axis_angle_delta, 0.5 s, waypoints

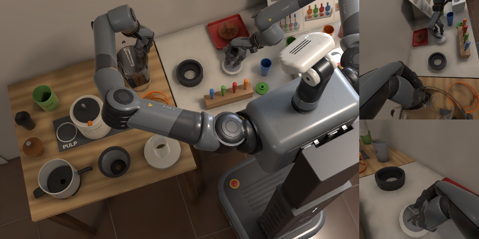R 482 -43 43, -22 40 -89, 94 33 -9, 5, tips 17 32 124, 25 62 125, 6 44 75, -13 40 67. L 559 291 276, -20 36 -91, -43 80 41, 0, tips 17 -41 123, 24 -56 124, 6 -56 124, -13 -51 121. Base. Camera -264 427 1629, 36 -10 -93, -44 -89 -8

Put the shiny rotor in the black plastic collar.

right position: -0.1 -0.1 0.3; rotation: 0.27 -0.83 -0.50 0.1; gripper: 0.0; thumb: 0.1 0.9 -0.2; index: 0.0 -0.7 -0.2; middle: 0.0 0.0 -0.4; ring: 0.0 0.0 -0.5
left position: 0.0 0.0 0.2; rotation: 0.96 0.28 -0.01 0.5; gripper: 0.0; thumb: 0.5 -2.7 -1.3; index: -0.2 1.9 -0.9; middle: 0.0 1.4 -0.8; ring: 0.0 0.0 0.0
base: 0.0 0.0 0.0
